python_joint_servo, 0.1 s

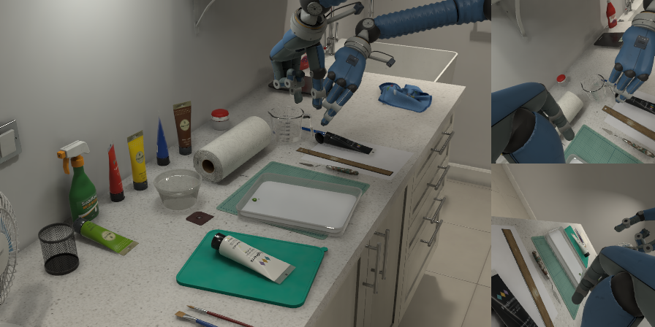R joints 86 39 82 69 -36 -51 -107, 813 -154 112, 39 30 -87, -28 94 20, 36, tips 27 32 197, 26 119 200, 11 70 119, -18 65 106. L joints 141 -8 0 83 -143 38 131, 767 123 282, -17 0 -99, -85 51 15, 38, tips 26 -31 198, 27 -119 200, 11 -70 120, -19 -65 107. Torso joints 367. Camera 105 1664 938, 43 -78 -45, -88 -47 -2
right.servo_j([1.506, 0.674, 1.432, 1.207, -0.636, -0.883, -1.869])
right.gripper.move(0.036)
right.move_thumb(0.027, 0.032, 0.197)
right.move_index(0.026, 0.119, 0.200)
right.move_middle(0.011, 0.070, 0.119)
right.move_ring(-0.018, 0.065, 0.106)
left.servo_j([2.460, -0.138, -0.007, 1.454, -2.498, 0.656, 2.293])
left.gripper.move(0.038)
left.move_thumb(0.026, -0.031, 0.198)
left.move_index(0.027, -0.119, 0.200)
left.move_middle(0.011, -0.070, 0.120)
left.move_ring(-0.019, -0.065, 0.107)
torso.move(0.367)

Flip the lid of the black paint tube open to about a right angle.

right.servo_j([1.465, 0.597, 1.444, 1.063, -0.600, -0.953, -1.914])
right.move_thumb(0.026, 0.031, 0.197)
right.move_index(0.026, 0.118, 0.200)
left.servo_j([2.461, -0.138, -0.007, 1.453, -2.498, 0.659, 2.294])
left.gripper.move(0.037)
left.move_middle(0.010, -0.070, 0.120)
left.move_ring(-0.018, -0.065, 0.106)
